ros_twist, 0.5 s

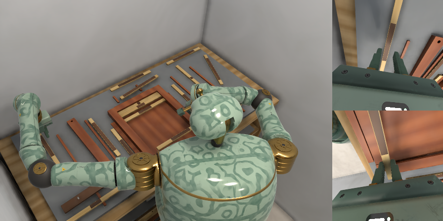R 409 -23 84, 0 0 -100, 87 49 0, 17. L 417 631 94, 0 0 -100, 49 -87 0, 30. Base. Camera -378 281 1137, 64 -14 -76, -15 -99 5

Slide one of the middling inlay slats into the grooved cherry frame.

right_twist: {linear: {x: -0.057, y: 0.002, z: -0.034}, angular: {x: -0.02, y: -0.01, z: 0.02}}
right_gripper: {position: 0.012}
left_twist: {linear: {x: 0.002, y: -0.001, z: -0.056}, angular: {x: 0.01, y: -0.01, z: 0.00}}
left_gripper: {position: 0.030}
cmd_vel: {linear: {x: 0.000, y: 0.000}, angular: {z: 0.000}}
